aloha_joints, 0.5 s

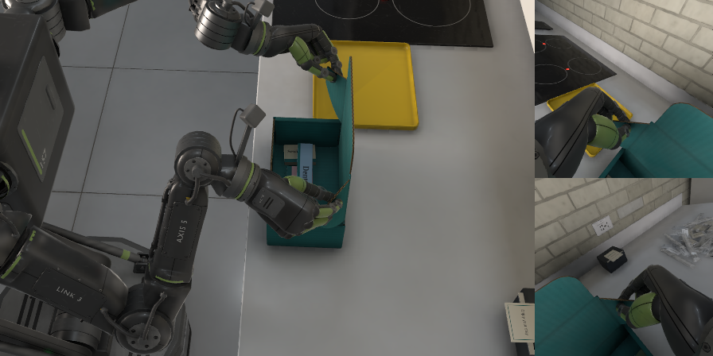R joints 51 12 -26 116 -1 -104 99, 582 -133 170, 68 46 -57, 55 -83 -1, 0, tips 15 42 122, 17 54 125, 7 46 63, -10 43 56, -22 42 51. L joints 87 40 -74 115 32 -92 142, 585 130 174, 68 -45 -58, -56 -83 -1, 0, tips 14 -44 122, 17 -56 125, 6 -45 63, -10 -43 55, -22 -42 50. Torso joints 332. Base. Camera 506 -711 1023, -2 58 -81, 100 5 0
[1.520, 0.691, -1.285, 2.013, 0.552, -1.604, 2.476, 0.00, 0.014, -0.044, 0.122, 0.017, -0.056, 0.125, 0.006, -0.045, 0.063, -0.010, -0.043, 0.055, -0.022, -0.042, 0.050, 0.892, 0.217, -0.447, 2.032, -0.017, -1.823, 1.726, 0.00, 0.015, 0.042, 0.122, 0.017, 0.054, 0.125, 0.007, 0.046, 0.063, -0.010, 0.043, 0.056, -0.022, 0.042, 0.051, 0.332, 0.000, 0.000, 0.000]

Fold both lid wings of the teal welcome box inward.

[1.500, 0.580, -1.330, 2.124, 0.497, -1.825, 2.637, 0.01, 0.018, -0.053, 0.119, 0.019, -0.039, 0.118, 0.006, -0.045, 0.063, -0.011, -0.043, 0.055, -0.022, -0.042, 0.050, 0.874, 0.188, -0.621, 2.134, -0.140, -1.969, 1.868, 0.00, 0.019, 0.051, 0.119, 0.019, 0.039, 0.118, 0.007, 0.045, 0.063, -0.011, 0.043, 0.056, -0.022, 0.042, 0.051, 0.332, 0.000, 0.000, 0.000]
